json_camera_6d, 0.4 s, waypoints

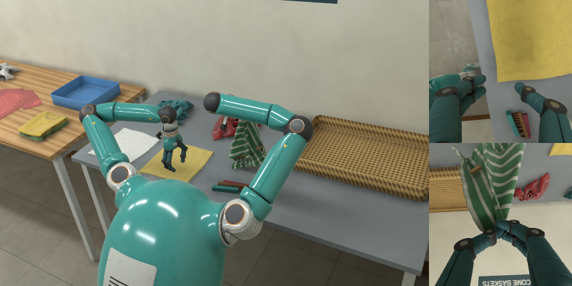R 105 -119 1651, 46 7 89, -86 -22 46, 0, tips 0 -3 142, 12 2 143, -12 7 145. L -154 85 1776, 11 82 57, 63 -50 60, 49, tips 0 33 146, 12 -33 147, -12 -33 147. Base. Camera 1153, -10 -82 -56
{"right": {"position": [0.105, -0.119, 1.651], "rotation": [-0.223, 0.974, 0.041, -0.861, -0.217, 0.460], "gripper": 0.000, "thumb": [0.000, -0.003, 0.142], "index": [0.012, 0.002, 0.143], "middle": [-0.012, 0.007, 0.145]}, "left": {"position": [-0.154, 0.085, 1.776], "rotation": [-0.773, -0.292, 0.564, 0.626, -0.499, 0.600], "gripper": 0.049, "thumb": [0.000, 0.033, 0.146], "index": [0.012, -0.033, 0.147], "middle": [-0.012, -0.033, 0.147]}, "base": [0.000, 0.000, 0.000]}

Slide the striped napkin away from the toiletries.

{"right": {"position": [0.107, -0.129, 1.651], "rotation": [-0.210, 0.975, 0.068, -0.861, -0.217, 0.459], "gripper": 0.000, "thumb": [0.000, 0.014, 0.132], "index": [0.012, -0.009, 0.137], "middle": [-0.012, -0.009, 0.137]}, "left": {"position": [-0.158, 0.088, 1.771], "rotation": [-0.770, -0.294, 0.566, 0.629, -0.497, 0.598], "gripper": 0.049, "thumb": [0.000, 0.033, 0.146], "index": [0.012, -0.032, 0.147], "middle": [-0.012, -0.033, 0.147]}, "base": [0.000, 0.000, 0.000]}
